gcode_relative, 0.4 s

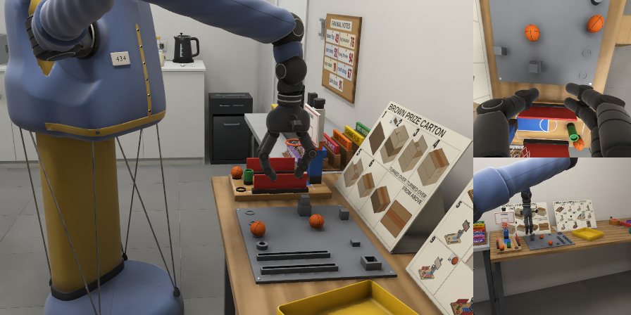R 785 -120 107, -1 1 -100, -79 -61 0, 48, tips 0 -36 176, 15 34 178, -15 35 178. Base. Camera 1294 -1224 534, -49 82 -31, 86 52 2

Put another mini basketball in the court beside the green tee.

G91 G1 X72.9 Y-36.5 Z-16.1 A0.0 B0.0 C0.0 S47.9
